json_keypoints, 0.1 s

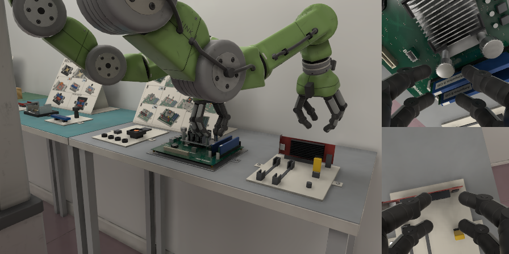R 567 -338 1020, 42 -7 -90, -17 -99 0, 30, tips 18 -23 147, 18 23 147, -18 23 147, -18 -23 147. L 502 -48 956, -10 -18 -98, 87 -50 0, 33, tips 19 25 147, 18 -24 147, -18 -20 146, -18 20 147. Base. Camera -230 -488 1192, 79 56 -25, 58 -82 1
{"right": {"points": [516.9, -329.5, 1128.5, 571.6, -313.7, 1020.0, 563.2, -362.5, 1019.9], "thumb": [18.4, -22.6, 146.5], "index": [18.4, 22.9, 146.8], "middle": [-18.4, 23.1, 146.9], "ring": [-18.4, -23.2, 146.8]}, "left": {"points": [514.6, -26.9, 1073.2, 525.4, -61.5, 955.7, 479.3, -35.0, 955.8], "thumb": [18.8, 25.5, 147.1], "index": [18.4, -23.7, 146.7], "middle": [-18.4, -20.3, 146.3], "ring": [-18.4, 20.4, 146.5]}, "base": [0.0, 0.0, 0.000]}

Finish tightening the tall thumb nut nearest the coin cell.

{"right": {"points": [517.9, -329.1, 1128.2, 572.6, -313.2, 1019.6, 564.1, -362.3, 1019.6], "thumb": [18.4, -23.3, 146.4], "index": [18.4, 23.6, 147.2], "middle": [-18.4, 23.5, 147.0], "ring": [-18.4, -23.6, 146.9]}, "left": {"points": [515.6, -26.5, 1073.5, 524.7, -60.1, 956.0, 481.8, -35.6, 956.1], "thumb": [18.5, 23.3, 146.8], "index": [18.4, -21.7, 146.7], "middle": [-18.4, -21.7, 146.5], "ring": [-18.4, 21.8, 146.7]}, "base": [-0.1, -0.2, 0.000]}
